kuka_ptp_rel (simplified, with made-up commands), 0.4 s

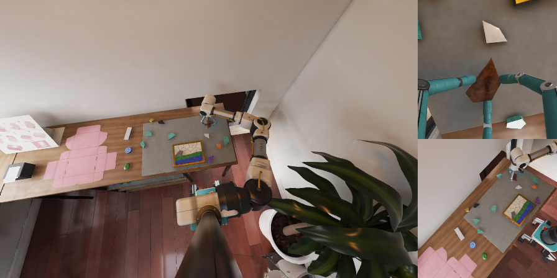R joints 75 30 -88 88 76 -84 14, 632 -118 930, 1 -1 -100, 71 71 0, 44, tips 0 -29 198, 24 15 199, -25 15 199. Torso joints 469. Base. Camera 38 -17 1970, 40 -6 -92, -17 -99 0

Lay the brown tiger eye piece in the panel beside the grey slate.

PTP_REL {A1 -2.40, A2 -3.98, A3 -0.50, A4 11.51, A5 -3.72, A6 -2.90, A7 27.82}
GRIP(29.7)
